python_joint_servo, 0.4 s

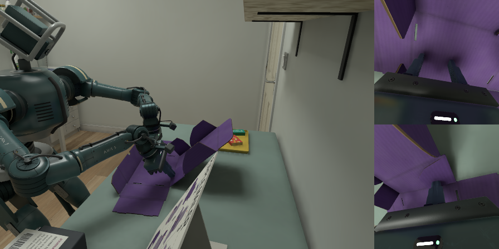R joints 70 28 -74 88 60 -64 62, 587 -42 33, 44 35 -83, 4 -93 -37, 0. L joints 75 26 -79 94 70 -93 69, 491 85 16, 12 1 -99, 6 -100 0, 60. Torso joints 314. Base. Camera 789 -811 523, -18 92 -35, 98 19 2
right.servo_j([1.229, 0.482, -1.293, 1.541, 1.055, -1.111, 1.086])
right.gripper.move(0.000)
left.servo_j([1.304, 0.457, -1.371, 1.640, 1.227, -1.623, 1.199])
left.gripper.move(0.060)
torso.move(0.314)
base.move(0.000, 0.000, 0.000)

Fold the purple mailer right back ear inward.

right.servo_j([1.232, 0.498, -1.299, 1.583, 1.052, -1.130, 1.111])
left.servo_j([1.286, 0.455, -1.386, 1.628, 1.212, -1.604, 1.194])
